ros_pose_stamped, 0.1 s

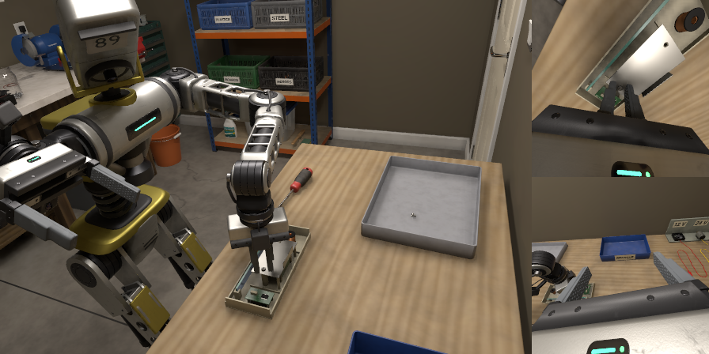R 342 -359 345, 91 2 -41, 9 -99 14, 110. L 427 -114 56, 0 0 -100, 86 51 0, 16. Base. Camera 719 -639 622, -38 77 -51, 91 39 -10
right_pose: {position: {x: 0.3418, y: -0.3590, z: 0.3451}, orientation: {x: 0.838, y: 0.075, z: 0.540, w: 0.035}}
right_gripper: {position: 0.1100}
left_pose: {position: {x: 0.4266, y: -0.1141, z: 0.0560}, orientation: {x: 0.493, y: 0.870, z: -0.001, w: 0.000}}
left_gripper: {position: 0.0164}
base: {forward: 0.0000, left: 0.0000, turn_left: 0.000}

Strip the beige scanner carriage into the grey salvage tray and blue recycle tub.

left_pose: {position: {x: 0.4268, y: -0.1139, z: 0.0561}, orientation: {x: 0.537, y: 0.843, z: -0.001, w: 0.000}}
